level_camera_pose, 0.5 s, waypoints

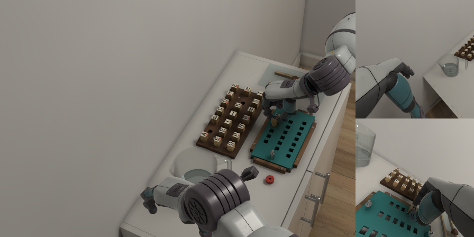R 191 1181 1009, -8 100 3, -85 -8 52, 4, tips 21 40 153, 24 74 155, 9 56 79. L -77 935 527, -1 100 -1, 76 0 -65, 119, tips 22 14 152, 30 -130 154, 6 -130 154. Camera 1242, -7 75 65, 100 9 0
R548795502492600503415492552004t500500500i500500500m500500500 L481734382499600499576500435119t500500500i500500500m500500500

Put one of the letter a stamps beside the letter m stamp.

R548798502492600503415492552000t501508498i501492498m500499500
